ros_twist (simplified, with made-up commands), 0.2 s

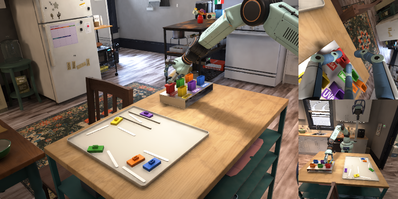R 770 -161 130, 69 3 -72, 40 -85 35, 38, tips 0 -26 146, 23 13 146, -24 16 147. Base. Camera -38 828 574, 64 -65 -40, -73 -68 -6

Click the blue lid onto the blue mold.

twist: {linear: {x: 0.000, y: 0.000, z: 0.018}, angular: {x: 0.00, y: 0.00, z: 0.00}}
gripper: {position: 0.041}
thumb: {thumb_x: 0.000, thumb_y: -0.005, thumb_z: 0.002}
index: {index_x: 0.000, index_y: 0.000, index_z: 0.000}
middle: {middle_x: 0.000, middle_y: 0.000, middle_z: 0.000}
cmd_vel: {linear: {x: 0.000, y: 0.000}, angular: {z: 0.00}}
